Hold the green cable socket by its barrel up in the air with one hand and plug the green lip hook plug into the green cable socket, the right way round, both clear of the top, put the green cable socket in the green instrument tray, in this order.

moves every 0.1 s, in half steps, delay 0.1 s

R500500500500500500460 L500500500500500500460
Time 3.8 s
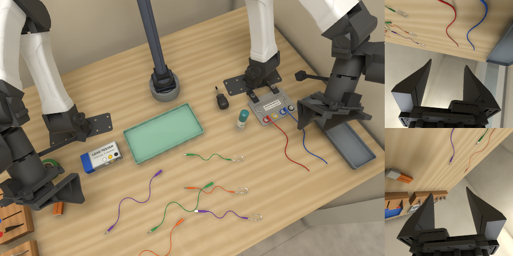C566 R427644265522575437593464490075 L577646311489574434598521506075

R506496499500500496460 L496496498500498504460
R514490498499500490460 L489488495497496510462
R529480494498500482500 L477476491496492520500
R545466492500502470460 L464462485494488530500
R564454488501502460479 L450450482493484539500
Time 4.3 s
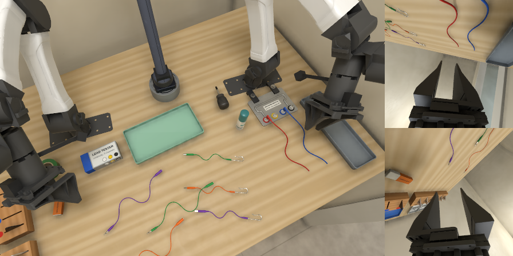C566 R428644265524574438592461489033 L576646310487574433597524508030

R578442486502502452500 L438438478494482550500
R589430483505500446500 L431432475493480554500
R593422483507500444500 L424432478496480560500
R592424487511500445500 L420436480500478563500
R594428492517500446500 L419440484506478563500
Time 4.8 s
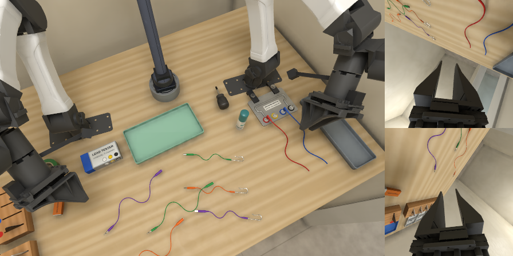C566 R439638264540570441581443486030 L568639307477568430587546516030

R591434495523500448500 L417444484510478562500
R591440495526500451500 L417446484512480562500
R589444497530500453500 L419450484517480561500
R589448499534500456500 L423454486519478561500
R589454501536500458500 L425458489523478559500
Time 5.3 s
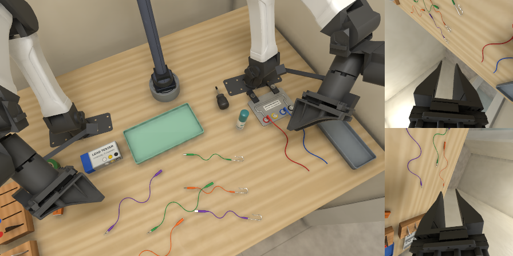C566 R451631265555568451567429477030 L556634305464564432568568528030

R586458503539502461500 L429462489527478558500
R586464505541502463500 L429466489529478556500
R584466507545502465500 L429472489533480557500
R584470507546502470500 L431478487535478555500
R584472507548502472500 L433484488540478553500
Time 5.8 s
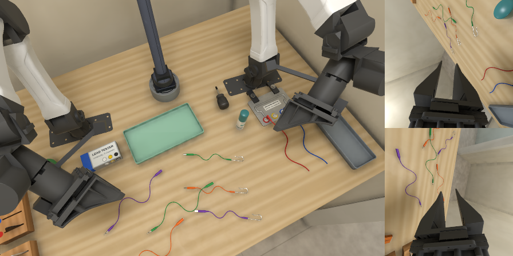C566 R463629266565568467556427460030 L546630304454562436545578543030

R586476509549502476500 L435490488542478552500
R588482509551504478500 L439496488544478550500
R587488511555504483500 L441502489547478546500
R585494513556506485500 L443508491549478544500
R583502514556506489500 L443514491551478541500
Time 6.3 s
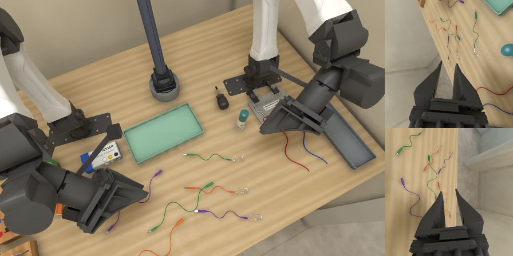C566 R478629268571569486549437440030 L536629302445563446520574565030

R581510516557506493500 L442520493554478537500
R581520516557508499500 L443528491556478533500
R581526516556508503500 L445536489559478530500
R580534518555510509500 L447544485562478522500
R578542520555510515500 L452554484562478516500
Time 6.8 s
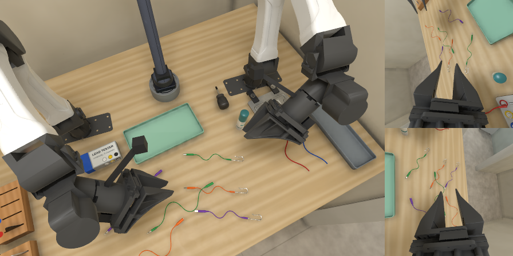C566 R489633271570571502549454426030 L527632301437565457505558582030

R576554522552510521500 L454564484563478508500
R570566523547512526500 L458574485563480500500
R565582524542512534500 L459582489562482492500
R559598526535512543500 L461592493561484483500
R554608523526512548500 L463596493556488475500
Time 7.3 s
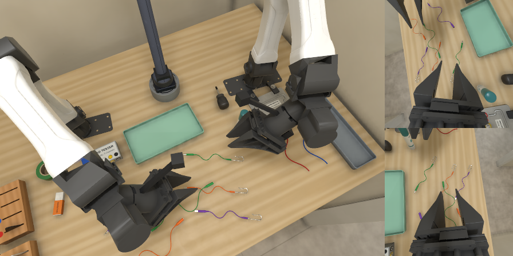C566 R501644275561577519551480416030 L518643301437574477497527596030

R544614520516512552500 L469596494548492468500
R530610516508510549500 L477588491541496465500
R519600510502510547500 L485576490533500466500
R509582505499508540500 L493562491524500469500
R504562500496506532500 L499548496517502474500
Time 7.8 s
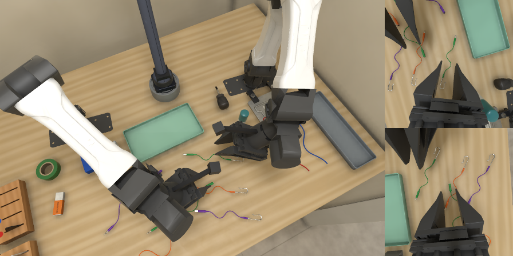C566 R507660280542588523552498414030 L513657301448586497500504600030

R500542498495506524500 L502534498
L502522498508500487500
hold
hold
R502510496499502506500
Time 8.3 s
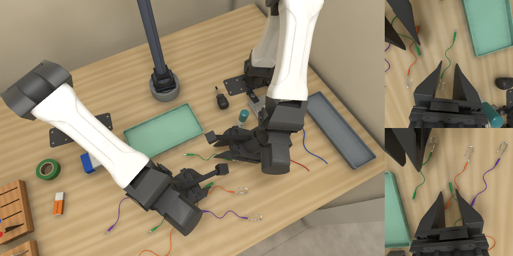C566 R507664280535591521550500414030 L513661301454589501501499600030

R506514499497498506500
R510518501497494506496
R518528500495492505500
R524536499494490503500
R522544501494490503500
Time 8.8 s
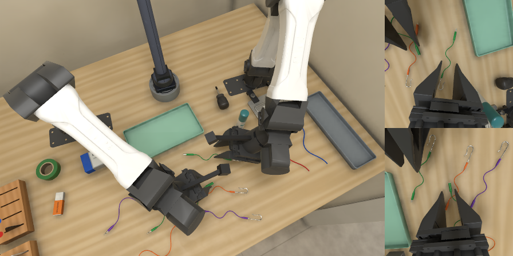C566 R508666280534592521552500414026 L513661301454589501500499600030

R516546500496492503500
R510548503496492503500
R501548504497494506500
R499544506
R497540506
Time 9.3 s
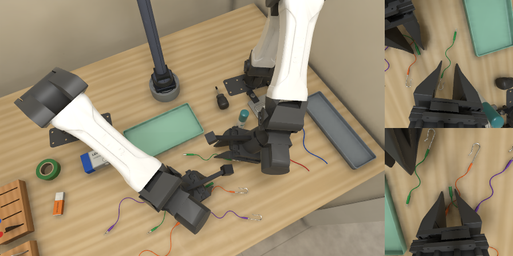C566 R509672281531593521554501416026 L513661301454589501500499600030

R495536505
hold
hold
R493536505
R493542505500498504474
R493544505
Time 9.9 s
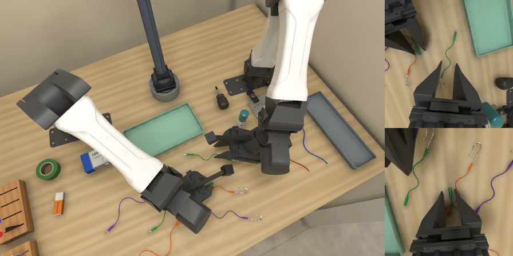C566 R509673281531593521554501416021 L513661301454589501500499600030

hold
R494544501497498506500
hold
hold
hold
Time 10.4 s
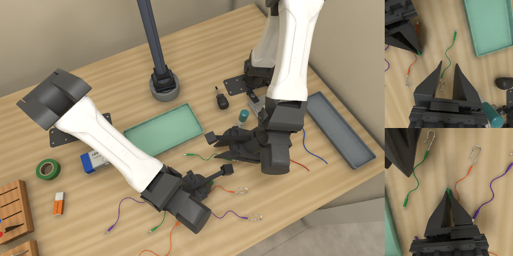C566 R510673281534592521555500416006 L513661301454589501500499600030

R488512499499500508500 L498500498
R491484495499502506500 L500500498500500500500
R487458492500502504500
R485432490500504502500 L498500500
R484398486499504494500 L484508500
R484360480496506483500 L466516502502500498500
R481330473494508471500 L436528508504500497500
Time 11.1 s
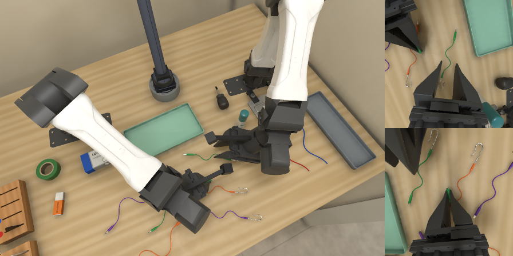C566 R508665280534592521553500415006 L512661301454589501501500600030

R479316473493510459500 L414540513505500495500
R473312474492508453500 L409550517
R467318476488508448500 L415556518507496493500
R459332477482508449500 L436550510
R450352478475510455500 L456540500
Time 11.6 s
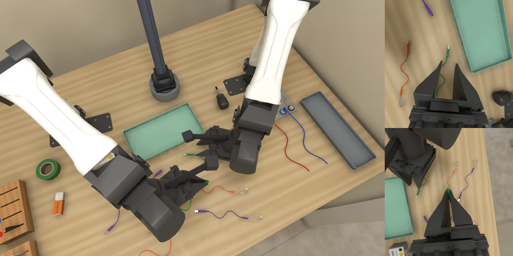C566 R504639274554583512545483412006 L498666305455589505505497600030

R449370473467510460500 L472528497
R454380466458512463500
R457390460454514468500
R459402459453514472500
R463418459454516478500 L501518504
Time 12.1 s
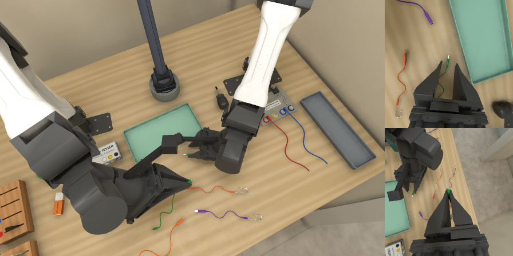C566 R496619269570571493532460414006 L495667303455589502502498600030

R467434462460516485500
R472452464465514490500
R478466469473512493500
R483478476
R488488482
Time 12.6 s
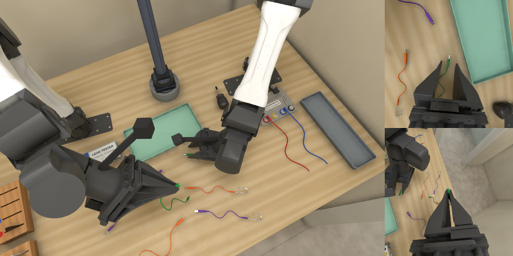C566 R491610264574563477523444420006 L495667303455589502502498600030

hold
hold
hold
hold
hold
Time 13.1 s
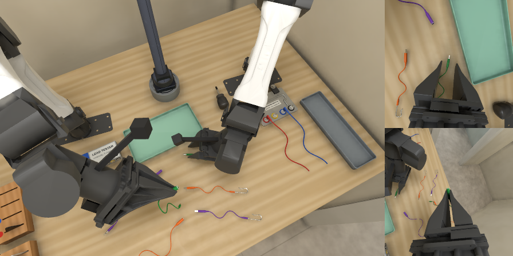C566 R491609264574563475522443421006 L495667303455589502502498600030

hold
hold
hold
hold
hold
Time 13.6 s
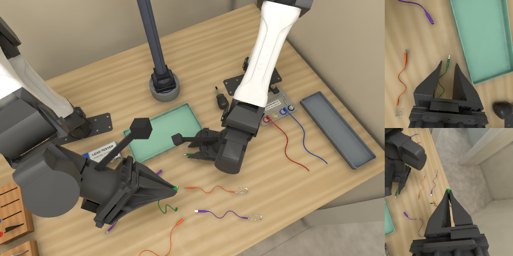C566 R491609264574563475522443421006 L495667303455589502502498600030

hold
hold
hold
hold
hold
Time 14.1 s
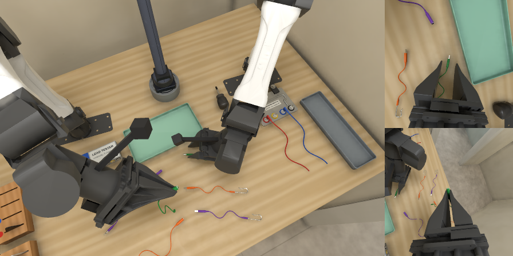C566 R491609264574563475522443421006 L495667303455589502502498600030

hold
hold
hold
hold
hold
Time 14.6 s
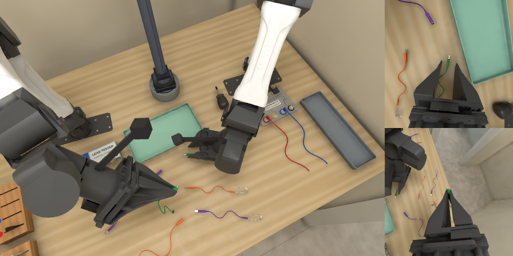C566 R491609264574563475522443421006 L495667303455589502502498600030

hold
hold
hold
hold
L500522502500498498500
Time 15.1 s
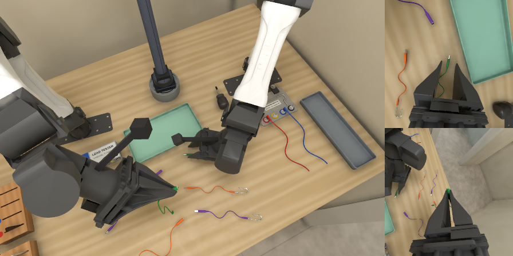C566 R491609264574563475522443421006 L495667303455589502502498600030

L496526498498498500496
L496534498
L498540502
L500542504500498498500
L501540508
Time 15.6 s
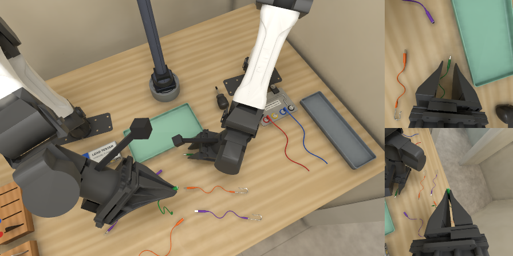C566 R491609264574563475522443421006 L494670303455589501501500600026

L501536508
L501530508502498496500
L499526506
hold
hold
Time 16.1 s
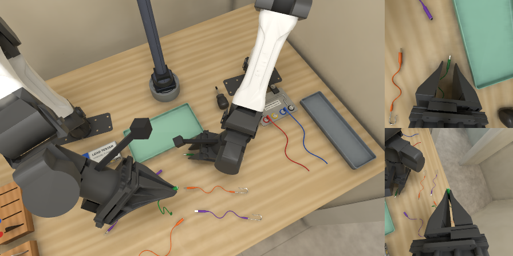C566 R491609264574563475522443421006 L495672303455589501501500600026

L499528506
L499532506502498496474
hold
L500534502
hold
hold
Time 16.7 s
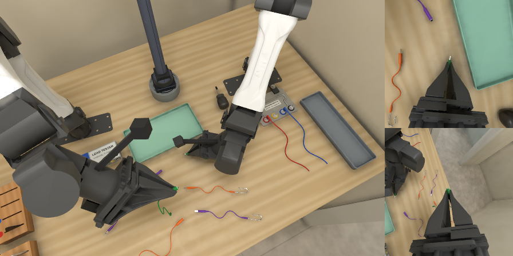C566 R491609263574563475522443421006 L494672303453588500501500600005

hold
hold
R500496498496500500500 L507510507503500492500
R504498500500500500500 L508486503503500494500
R504498500500498500500 L512464501500500496500
R504500502502496500500 L518440500500498498500
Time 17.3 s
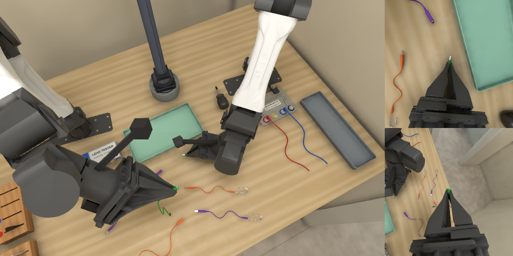C566 R491609264574563476522443421006 L494672303453588500501500600005

R505504505504492499500 L525406497494496503500
R509506511508488499500 L530372490484492512500
R514512518514480498500 L536352486475488519500
R519514525518472498500 L540346489470486527500
R521512529523466495500 L539354493466486530500
